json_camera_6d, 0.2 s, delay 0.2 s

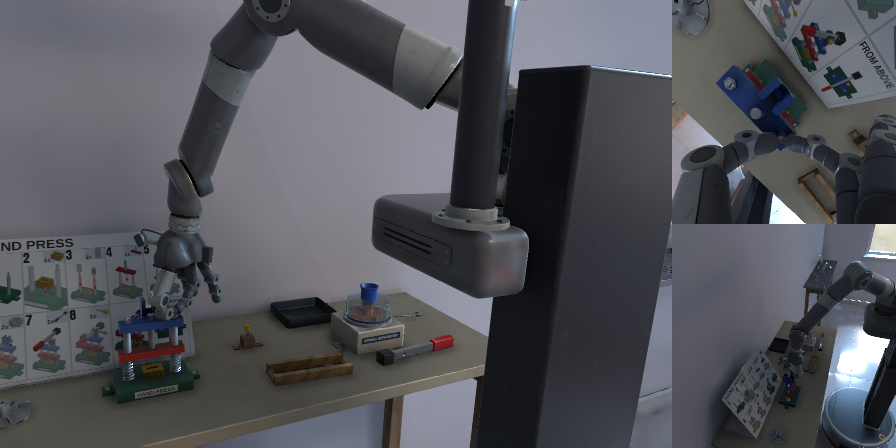R -326 181 1065, -15 97 19, 27 -15 95, 7, tips 0 -19 158, 30 118 163, 0 11 160, -30 116 163. Base. Camera 558, 5 -98 -20
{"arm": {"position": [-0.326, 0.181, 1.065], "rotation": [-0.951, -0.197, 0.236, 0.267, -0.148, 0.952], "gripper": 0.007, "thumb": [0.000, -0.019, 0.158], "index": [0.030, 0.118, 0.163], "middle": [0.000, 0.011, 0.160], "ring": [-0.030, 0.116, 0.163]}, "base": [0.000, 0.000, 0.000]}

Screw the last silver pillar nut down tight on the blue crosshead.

{"arm": {"position": [-0.325, 0.182, 1.065], "rotation": [-0.817, -0.236, 0.527, 0.556, -0.079, 0.827], "gripper": 0.000, "thumb": [0.000, -0.014, 0.156], "index": [0.030, 0.119, 0.162], "middle": [0.000, 0.002, 0.155], "ring": [-0.030, 0.115, 0.165]}, "base": [0.000, 0.000, 0.000]}
